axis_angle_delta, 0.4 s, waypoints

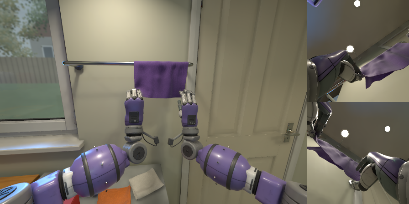R 679 -190 1301, 87 1 50, -50 -1 87, 39, tips 15 20 124, 21 74 125, 4 74 125, -13 75 122. L 646 4 1331, 87 1 50, 50 1 -87, 0, tips 13 -37 125, 18 -51 126, 4 -47 126, -13 -47 121. Base. Head -6 12. Camera 170 -10 1392, 97 -10 -21, -11 -99 0

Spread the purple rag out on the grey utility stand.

right position: 0.1 0.2 0.0; gripper: 3.9; thumb: 0.0 0.0 0.0; index: 0.0 -0.1 0.0; middle: 0.0 0.0 0.0
left position: 0.0 0.0 0.0; thumb: 0.5 -2.3 -0.9; index: 0.1 1.4 -0.5; middle: 0.1 0.6 -0.3; ring: 0.0 0.0 0.0
base: 0.0 0.0 0.0
